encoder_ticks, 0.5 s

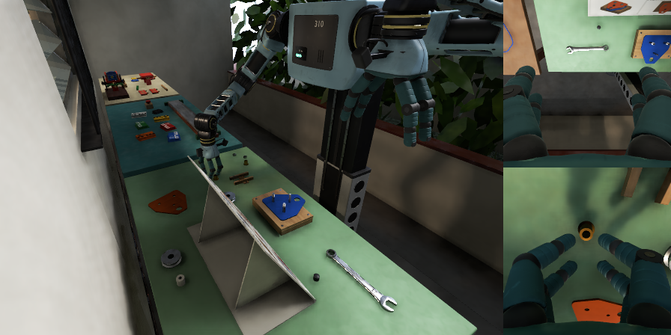R joints 18 37 -47 88 -141 76 114, 407 -230 44, 0 0 -100, -19 98 0, 24, tips 19 -20 131, 19 20 131, -19 20 131, -19 -21 131. L joints 89 106 -69 127 -77 106 -67, 302 420 451, 0 0 -100, 0 -100 0, 112, tips 19 66 131, 19 -66 131, -19 -66 131, -19 66 131. Torso joints 933. Base. Camera 705 696 620, -40 -76 -50, -88 48 -2
2249,2471,1516,3052,448,2915,3348,24,19,-20,131,19,20,131,-19,20,131,-19,-21,131,3058,3250,1268,3491,1168,3253,1285,112,19,66,131,19,-66,131,-19,-66,131,-19,66,131,933,0,0,2048

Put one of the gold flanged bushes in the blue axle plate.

2248,2445,1505,2993,434,2873,3332,25,19,-20,131,19,20,131,-19,21,131,-19,-21,131,3058,3250,1268,3491,1168,3253,1285,112,19,66,131,19,-66,131,-19,-66,131,-19,66,131,933,0,0,2048
